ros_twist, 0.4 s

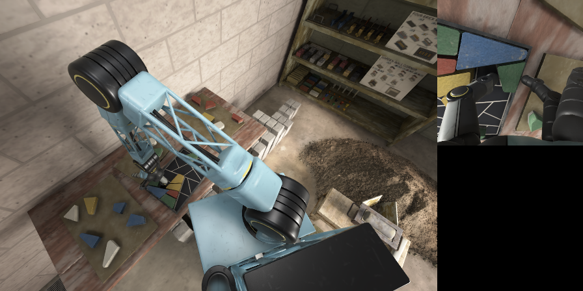R 468 404 42, 8 12 -99, 64 75 15, 47, tips 0 -37 176, 30 122 160, 0 34 178, -30 122 159. Base. Camera 5 182 1025, 49 -17 -85, -32 -95 0

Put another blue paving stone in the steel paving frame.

twist: {linear: {x: -0.007, y: 0.019, z: 0.092}, angular: {x: 0.00, y: 0.00, z: 0.02}}
gripper: {position: 0.071}
thumb: {thumb_x: 0.000, thumb_y: -0.031, thumb_z: 0.000}
index: {index_x: 0.000, index_y: 0.005, index_z: -0.005}
middle: {middle_x: 0.000, middle_y: 0.031, middle_z: 0.000}
ring: {ring_x: 0.000, ring_y: 0.000, ring_z: 0.000}
cmd_vel: {linear: {x: 0.000, y: 0.000}, angular: {z: 0.000}}
